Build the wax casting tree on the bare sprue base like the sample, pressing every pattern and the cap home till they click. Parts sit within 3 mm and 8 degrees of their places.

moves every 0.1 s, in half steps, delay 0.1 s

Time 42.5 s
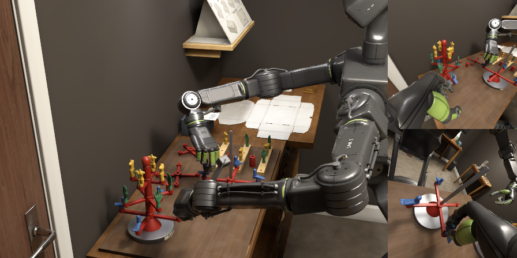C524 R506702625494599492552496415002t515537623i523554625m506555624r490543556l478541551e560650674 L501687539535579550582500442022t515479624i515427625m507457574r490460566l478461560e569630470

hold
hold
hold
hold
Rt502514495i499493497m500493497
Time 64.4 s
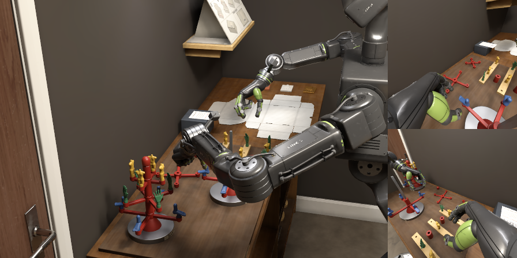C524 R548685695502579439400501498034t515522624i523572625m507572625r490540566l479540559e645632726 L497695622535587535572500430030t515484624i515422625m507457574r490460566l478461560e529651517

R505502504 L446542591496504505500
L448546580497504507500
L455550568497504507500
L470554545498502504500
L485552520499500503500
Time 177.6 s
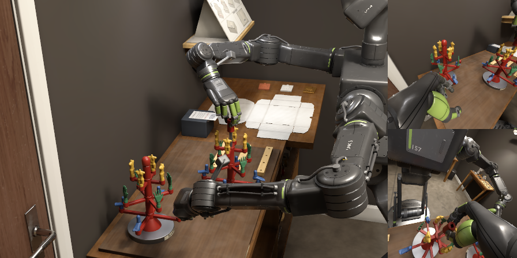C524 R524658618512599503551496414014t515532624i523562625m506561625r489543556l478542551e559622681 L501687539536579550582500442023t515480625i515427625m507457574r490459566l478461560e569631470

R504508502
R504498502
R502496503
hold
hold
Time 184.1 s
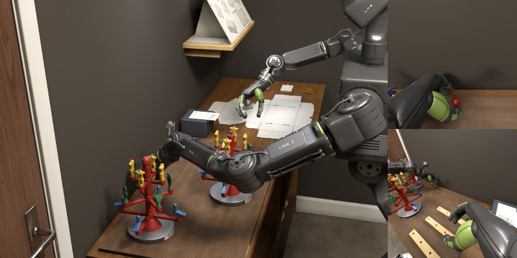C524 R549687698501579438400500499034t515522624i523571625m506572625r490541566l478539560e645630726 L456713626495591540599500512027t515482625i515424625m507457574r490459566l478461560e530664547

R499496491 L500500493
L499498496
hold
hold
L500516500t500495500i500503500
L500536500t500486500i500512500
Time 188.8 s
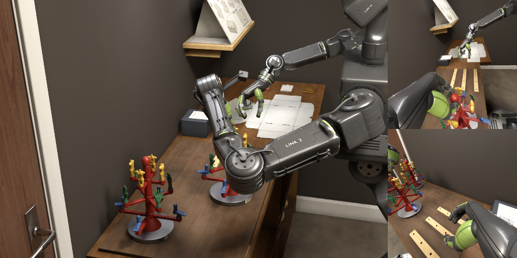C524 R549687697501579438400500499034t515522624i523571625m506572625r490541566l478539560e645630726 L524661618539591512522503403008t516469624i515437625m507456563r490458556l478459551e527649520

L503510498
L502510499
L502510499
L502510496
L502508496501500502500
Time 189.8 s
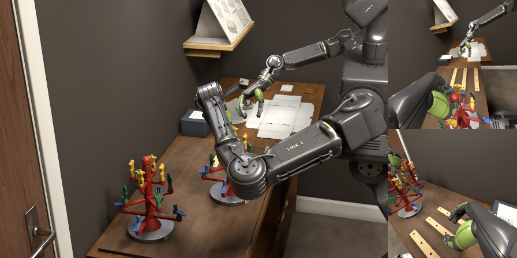C524 R549687697501579438400500499034t515522624i523571625m506572625r490541566l478539560e645630726 L524666618539591513522505403008t517469624i515437625m507455563r490457556l478458551e528652519

L502524496
L502528496t502469486
L502532496
L502532496
L502532496
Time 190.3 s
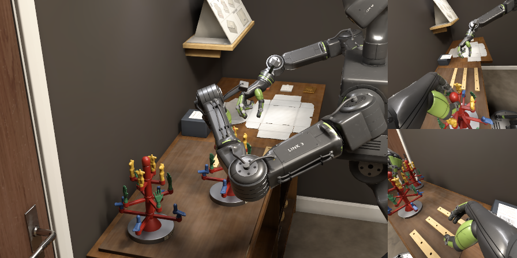C524 R549687697501579438400500498034t515522624i523571625m506572625r490541566l478539560e644630726 L524668618539591514522505403008t517469624i515437625m507455563r490457556l478458551e529653519

L503524498
L503524498
R500498500
hold
hold
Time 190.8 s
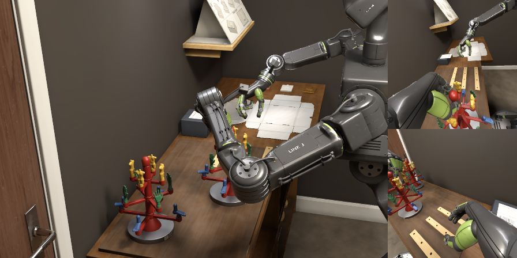C524 R549686697501579438400500498034t515522624i523571625m506572625r490541566l478539560e644630726 L524669618538591514522506403006t518468623i515438624m507455563r490457556l478458551e529654519

Lt500477491i504522491
L503522498t500492498i501508498
L503520498t500501500i500499500
Lt500503500i500497500
L503506498t499505500i500496500
Lt498508500i500492500m500502503r500502505l501502503
L505500497t497507501i500494501m500502507l500501503
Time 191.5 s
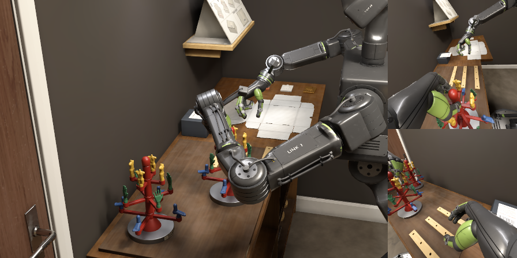C524 R549687697501579438400500499034t515522624i523571625m506572625r490541566l478539560e644630726 L524672618539591513522504403012t519471623i515435625m507455563r490457555l478458551e529654519

L503496498m500501509r500502509l501502505
L502480499t498502501r500501509l500501503
L499462496m499500504
L495442475499492498500m499500502r500499504l500500502
L488432450500480500500m500500502r500499500
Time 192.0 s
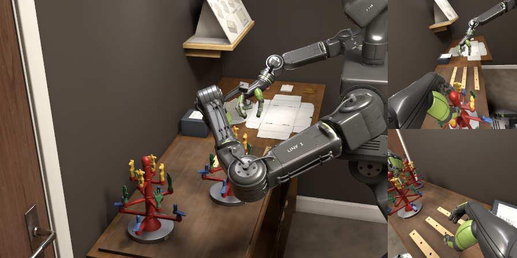C524 R549687697501579438400500499034t515522624i523571625m506572625r490541566l478539560e645630726 L524667618539591513522504403021t516479625i515429626m507457572r490461567l478460556e528653519

L481446420500470500500e521466425
L476468398500466500500r500500498l501500502e539472405
L472484388500462500500e557480395
L471492391502462499500e566478401
L471496391500462500500
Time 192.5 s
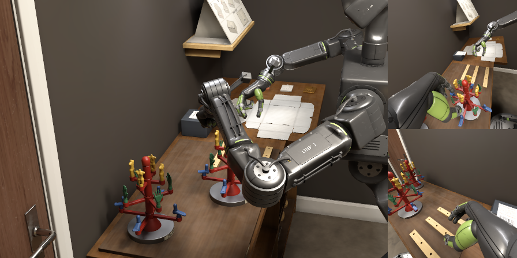C524 R549686697501579438400500499034t515522624i523571625m506572625r490541566l478539560e645630726 L518656596533591523549504413021t516479625i515428626m507457574r490460566l479460559e537644498

L471502391500462500500
L473508394500464500500
L475512401499466498500
L481516423499474498500
L488520450498482501500
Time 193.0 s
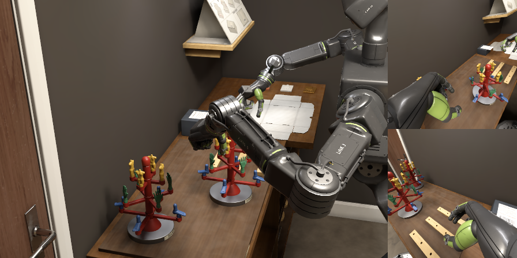C524 R549686697501579438400500499034t515522624i523571625m506572625r490541566l478539560e645630726 L510657568524591534576504435021t516479625i515428626m507457574r490460566l479460559e559635475

L493514476498490501500
hold
hold
hold
hold
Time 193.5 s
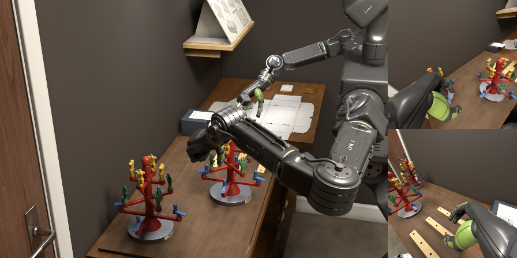C524 R549687697501579438400500499034t515522624i523571625m506572625r490541566l478539560e644630726 L508661561521591535582504442021t516479625i515428626m507457574r490460566l479460559e565632472

hold
L503498501
R502498499 L504498502
hold
hold
hold
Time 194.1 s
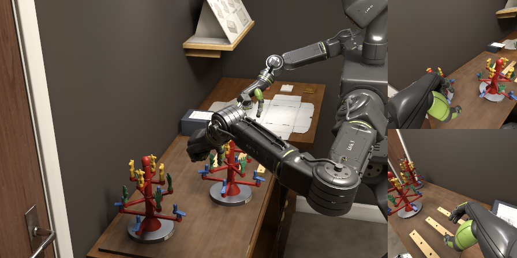C524 R549687697501579438400500499034t515522624i523571625m506572625r490541566l478539560e644630726 L508660561521591535582504442021t516479625i515428626m507457574r490460566l479460559e565632472

hold
hold
hold
hold
hold
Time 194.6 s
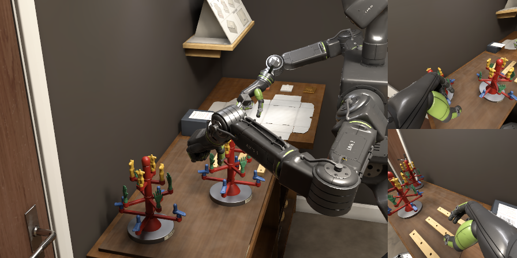C524 R549687697501579438400500499034t515522624i523571625m506572625r490541566l478539560e644630726 L508660561521591535582504442021t516479625i515428626m507457574r490460566l479460559e565632472

hold
hold
hold
hold
hold
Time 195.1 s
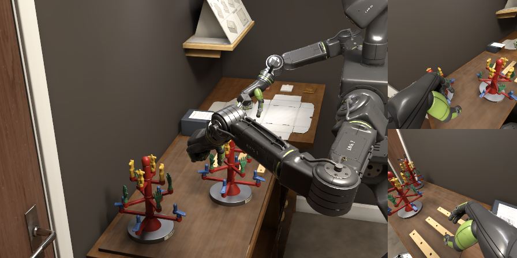C524 R549687697501579438400500499034t515522624i523571625m506572625r490541566l478539560e644630726 L508660561521591535582504442021t516479625i515428626m507457574r490460566l479460559e565632472

done
